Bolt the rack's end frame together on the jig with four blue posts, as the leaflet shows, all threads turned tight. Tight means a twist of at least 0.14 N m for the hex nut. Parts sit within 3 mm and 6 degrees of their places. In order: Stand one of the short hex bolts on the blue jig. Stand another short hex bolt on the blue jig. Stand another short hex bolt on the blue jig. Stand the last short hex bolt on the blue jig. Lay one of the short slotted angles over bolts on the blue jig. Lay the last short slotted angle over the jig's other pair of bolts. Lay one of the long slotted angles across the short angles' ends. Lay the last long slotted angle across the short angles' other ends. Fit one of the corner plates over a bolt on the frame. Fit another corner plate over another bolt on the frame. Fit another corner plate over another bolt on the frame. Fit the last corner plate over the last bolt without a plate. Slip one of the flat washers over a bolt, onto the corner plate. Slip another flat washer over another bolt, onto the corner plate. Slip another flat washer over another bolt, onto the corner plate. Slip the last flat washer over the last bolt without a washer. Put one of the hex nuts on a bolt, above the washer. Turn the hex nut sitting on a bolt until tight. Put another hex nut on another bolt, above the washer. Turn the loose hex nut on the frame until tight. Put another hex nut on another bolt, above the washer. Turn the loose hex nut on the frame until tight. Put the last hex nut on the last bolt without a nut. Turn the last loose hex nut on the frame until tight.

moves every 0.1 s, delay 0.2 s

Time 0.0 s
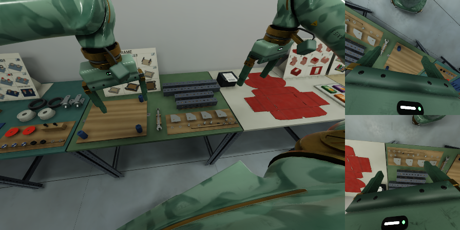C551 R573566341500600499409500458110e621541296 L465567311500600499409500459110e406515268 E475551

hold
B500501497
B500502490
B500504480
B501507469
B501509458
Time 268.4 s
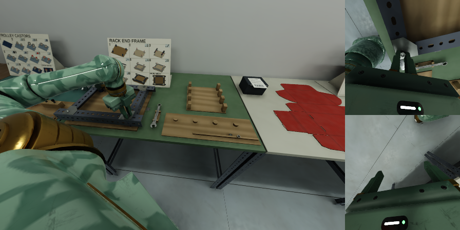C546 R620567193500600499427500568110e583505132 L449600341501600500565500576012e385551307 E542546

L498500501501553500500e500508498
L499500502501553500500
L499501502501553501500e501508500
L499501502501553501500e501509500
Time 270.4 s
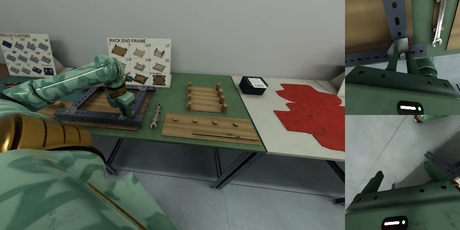C546 R620567193500600499427500568110e583505131 L449600341500600500592500461023e386557307 E542546

L500500500500443500500
L500499500499443500500e499492501
L500499499500442499500
L499500500500442499500e499495499
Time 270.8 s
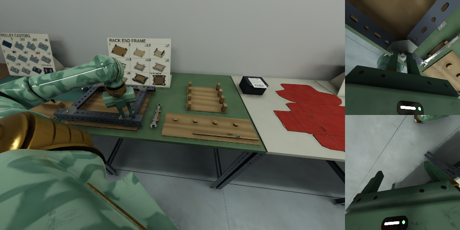C546 R620567193500600499427500568110e583505131 L449600341500600500591500541023e385553307 E542546

L499500500499443500500
L500499500499442500500e500494501
L500499500500442500500
L500500500500442500500e500495501
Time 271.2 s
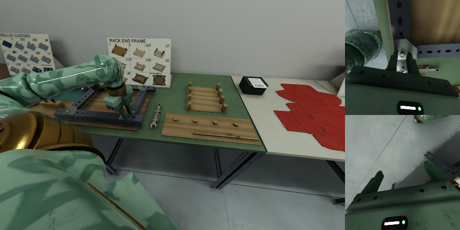C546 R620567193500600499427500568110e583505131 L449600341500600500530500595023e385550307 E542546

L500500500500442500500
L500500500500442499500e499495499
L500500499500442499500
L500499499500443499500e499496499
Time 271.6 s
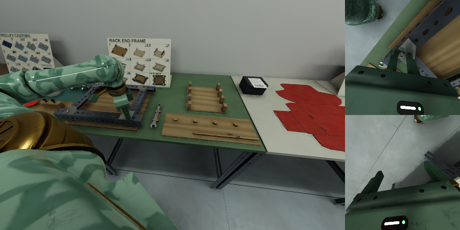C546 R620567193500600499427500568110e583505131 L449600341500600500448500586023e385547307 E542546

L500499500500442500500
L499499500500442500500e499496500
L499500500499442499500
L500500500500442499500
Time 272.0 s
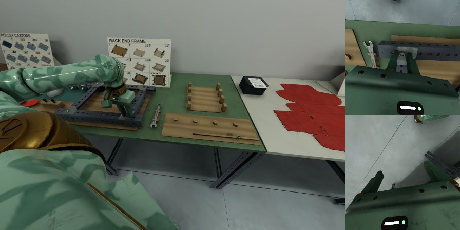C546 R620567193500600499427500568110e583505131 L449600341500600500402499519023e384545307 E542546

L500500500500442499500e499496499
L500499500500446499500
L499499499500466500500
L500500499500487500500
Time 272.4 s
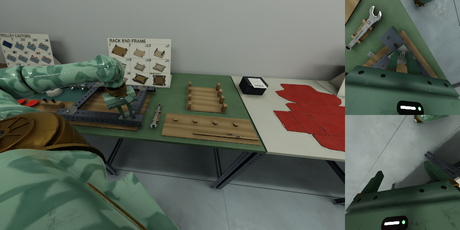C546 R620567193500600499427500568110e583505131 L449600341500600500420500440023e384543307 E542546

hold
hold
L500499500500512500486
L499499500500526500500e501504500
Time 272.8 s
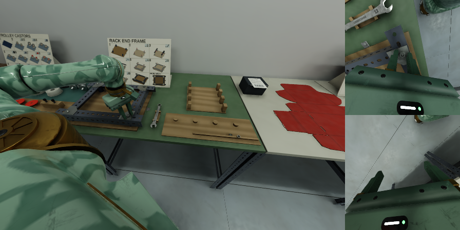C546 R620567193500600499427500568110e583505131 L449600341500600500434500425023e384542307 E542546

L499500500500541500500
L500500500500551501500e500506501
L499500499500556501500
L499500499500557500500e501506500
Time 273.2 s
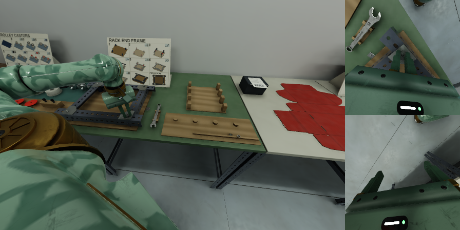C546 R619566193500600499427500568110e582505131 L449599341501600500409500460012e384543307 E542546

L499500499500558500500
L499500499500558501500e501507501
L499500499501558501500
L499500500501558501500
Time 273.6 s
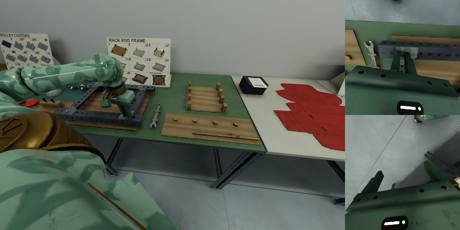C546 R619566193500600499427500568110e582505131 L449599341501600500408501540012e384545307 E542546

L498500500500558501500e499507500
L498500500500557501500
L498500500500558501500
L498500500501558501500e501506501
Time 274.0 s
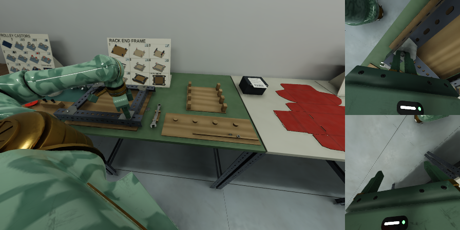C546 R620567193500600499427500568110e583505131 L449600341501600500469500595012e384548307 E542546

L498500500501558501500
Re500501500 L498500501501557501500e501509500
L498500501501557501500
L498500501501558501500e502509500
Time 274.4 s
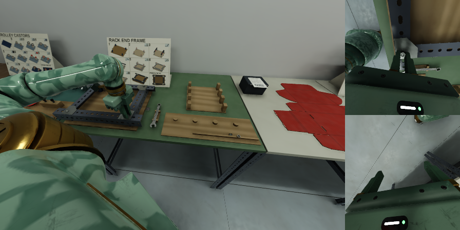C546 R619566193500600499427500568110e582505131 L449599341501600500550500587012e384549307 E542546

L498500501501558501500
L499500501501557500500
L499500501501558500500e501508499
L499500501501558500500
